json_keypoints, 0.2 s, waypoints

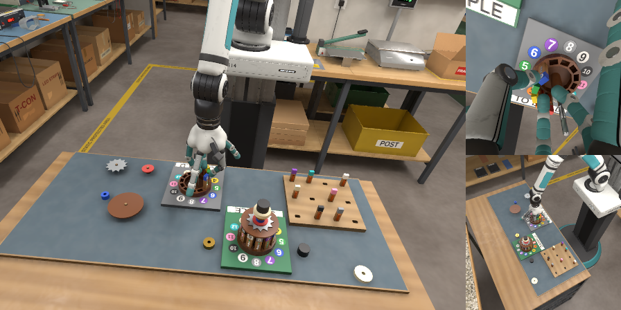R 484 -88 109, 0 0 -100, -54 -84 0, 23, tips 0 -20 146, 107 -35 135, 11 15 147, -11 16 146, -103 -34 137. Base. Camera 1102 -19 639, -80 0 -60, -6 99 8
{"arm": {"points": [483.8, -87.9, 229.3, 495.6, -70.0, 109.2, 472.5, -106.5, 109.3], "thumb": [0.0, -20.1, 146.3], "index": [106.7, -34.7, 134.7], "middle": [11.4, 15.4, 146.9], "ring": [-11.3, 15.9, 146.5], "little": [-103.3, -33.6, 137.0]}, "base": [0.0, 0.0, 0.000]}

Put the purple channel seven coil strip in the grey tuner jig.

{"arm": {"points": [483.4, -77.9, 289.3, 494.8, -60.2, 169.2, 472.0, -96.3, 169.3], "thumb": [0.0, -19.6, 146.3], "index": [112.4, -36.4, 129.4], "middle": [11.8, 16.2, 147.2], "ring": [-11.5, 16.3, 146.6], "little": [-111.9, -36.3, 130.0]}, "base": [0.4, -0.5, 0.000]}
